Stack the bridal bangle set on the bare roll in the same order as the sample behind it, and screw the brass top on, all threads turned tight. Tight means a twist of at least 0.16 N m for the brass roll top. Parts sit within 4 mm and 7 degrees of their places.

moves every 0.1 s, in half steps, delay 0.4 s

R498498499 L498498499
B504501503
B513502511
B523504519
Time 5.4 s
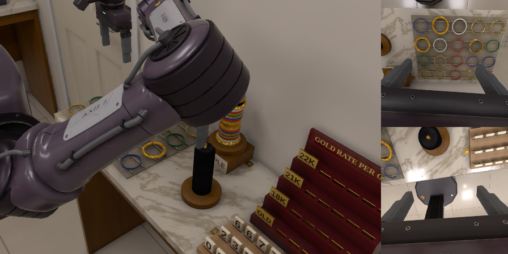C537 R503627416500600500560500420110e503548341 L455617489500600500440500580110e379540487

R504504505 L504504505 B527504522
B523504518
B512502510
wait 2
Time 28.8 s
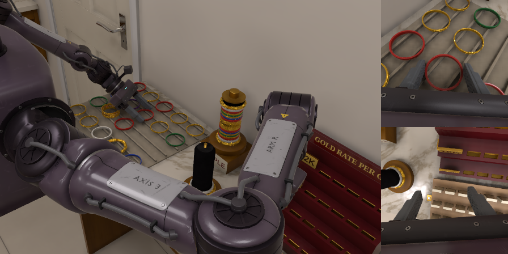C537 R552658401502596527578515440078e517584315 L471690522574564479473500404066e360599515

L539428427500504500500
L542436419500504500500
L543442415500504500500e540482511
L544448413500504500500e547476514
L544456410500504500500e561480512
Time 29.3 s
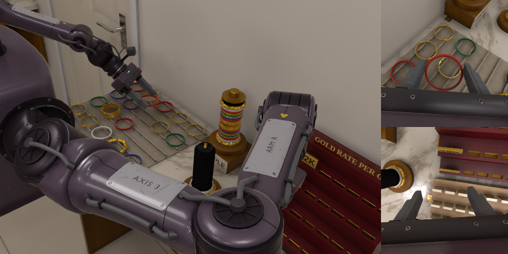C537 R551658401502596527578515440078e517584316 L478667510574564479472500404066e357595514

L547460407500506500500e566480513
L549466407500506500500e581480510
L549468407500504500500
L548474405498504499500
L548478405498504499500
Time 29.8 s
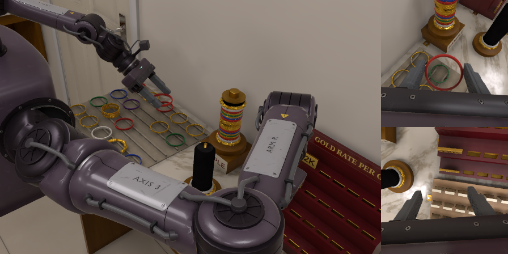C537 R552658401502596527578515440078e517585315 L491653486573564476469500405066e370589517

L548482405500504500500e599482486
L547486403501504498500e604484477
L549494404e600490471
L546502411
L534508430
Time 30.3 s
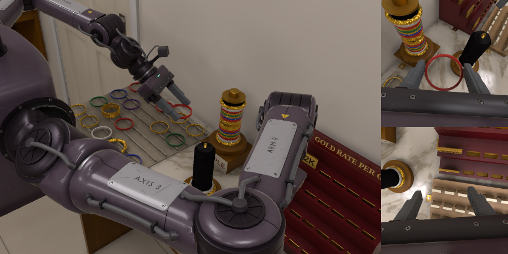C537 R552658401502596527578515440078e517584315 L506646460571564473465500406066e395584516

L522512452
L508506476
hold
hold
hold
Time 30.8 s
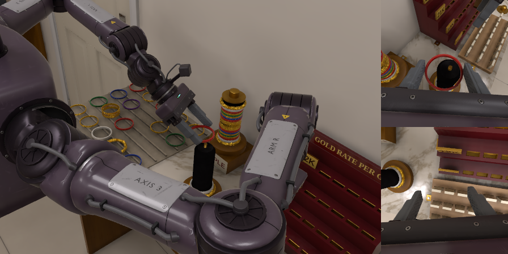C537 R552658400502596528578516440078e517584315 L518647437571564472463500407066e418584508

hold
hold
hold
L496498502
hold
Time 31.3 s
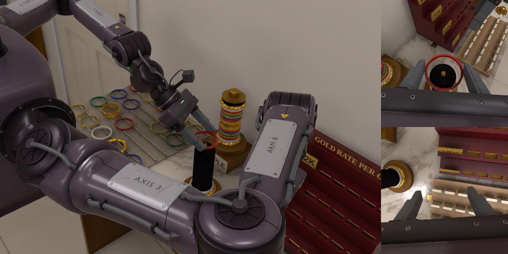C537 R552658401502596528578515440078e517584315 L519647435572564472463500407066e419584508

hold
hold
L497514500
L500532500
L497550500
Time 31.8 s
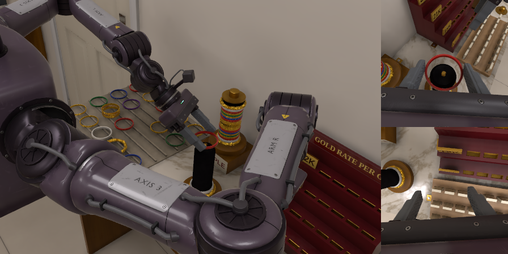C537 R552658400502596528578516440078e517584315 L519647435571564472463500407066e418584508

L497562500
L497580500e516542495
L497592500
L496594502
L496590499
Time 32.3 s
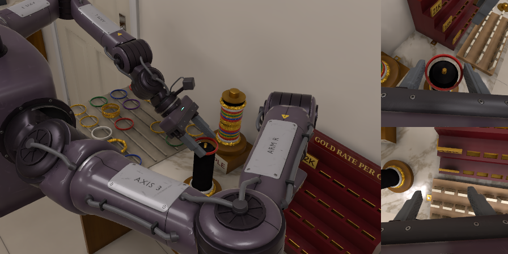C537 R552658400502596528578516440078e517584315 L519656435571564472463500407066e420590508

L496570499
L496544502500500500518
L497522500
L497506500
hold
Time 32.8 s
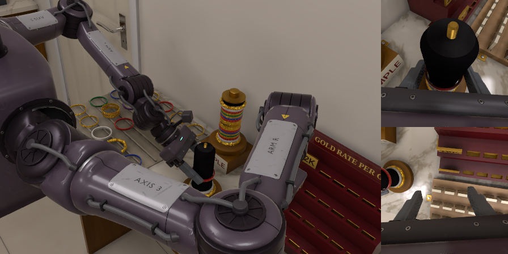C537 R552658400502596528578516440078e517585315 L519681435571564472463500407066e423604506

hold
hold
hold
hold
L480492507
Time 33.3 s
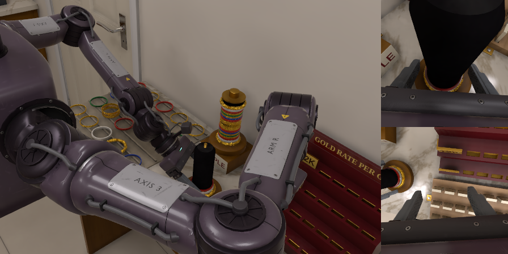C537 R552658400502596528578516440078e517585315 L519685435571564472463500407084e423605505

L457486517
L433482534
L420482552500500500496e424474540
L428486571500498500500e417474535
R497498500 L446492587500496500500e414480530
L471498599498496499500e427484519
L494504606500494500500
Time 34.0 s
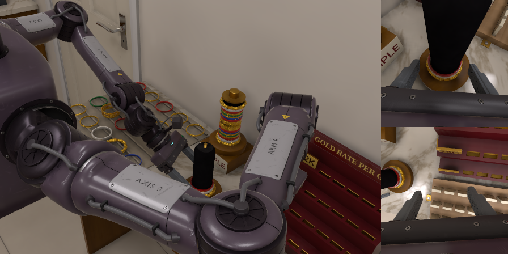C537 R552658400502596528578516440078e517585315 L509683441571564472463500407084e411601512

L512504608500494500500
L522506606500494500500
L529506606500492500500
L535506602500494500500
L537506599500496500500e525500497
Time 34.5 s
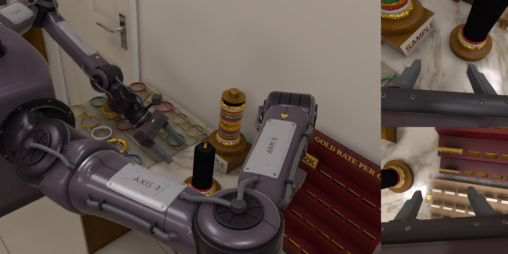C537 R552658401502596528578516440078e517585316 L500682467573564475467500405080e393597517

Re504492505 L537504592500496500500e531500499
L529502573
L521502549
L509502525
hold
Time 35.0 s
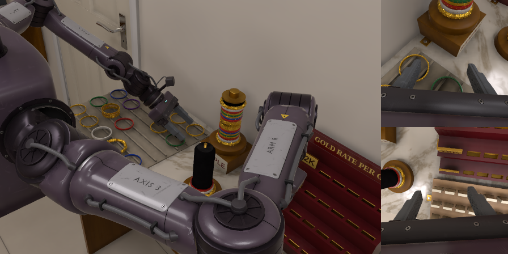C537 R552658401502596527578515440078e517584315 L509684495573564478472500404080e395597517

hold
hold
L497498500
L500508500
L507524498
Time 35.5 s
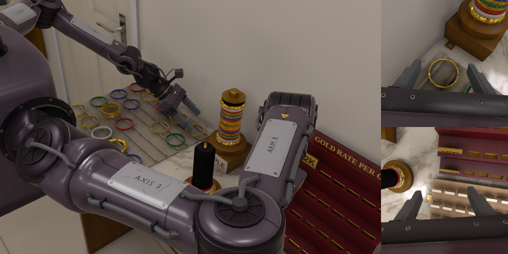C537 R552658401502596528578516440078e517584315 L513684505574564479473500404080e397598517

L511536496
L507538498
L501528498500500500482
L497512500
L496502499
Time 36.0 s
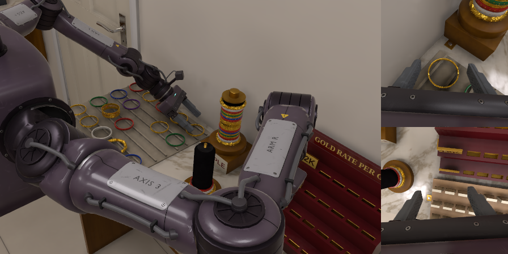C537 R552658401502596528578516440078e517584315 L515688504574564479473500404080e400601516

hold
hold
L497498500500500500496
hold
hold
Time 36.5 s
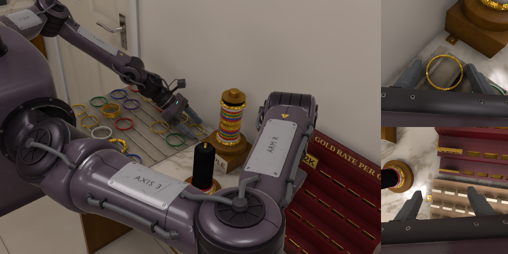C537 R552658401502596528578516440078e517584315 L516693504574564479473500404064e402604515

hold
L497480498
L495456494
L493428482
L492410468
L493404454500502500500e482446504
L492410441500504500500
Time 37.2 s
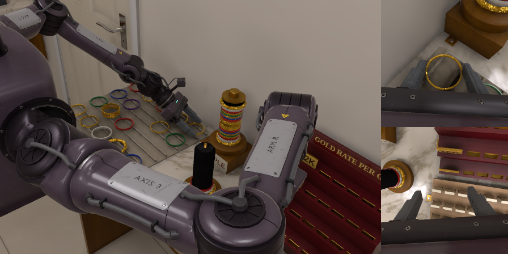C537 R552658401502596527578516440078e517584315 L515689503574564479473500404064e400601516

L494418430500504500500
L496424424500506500500
L496432416500506500500
L497442409500506500500
L499448403500506500500
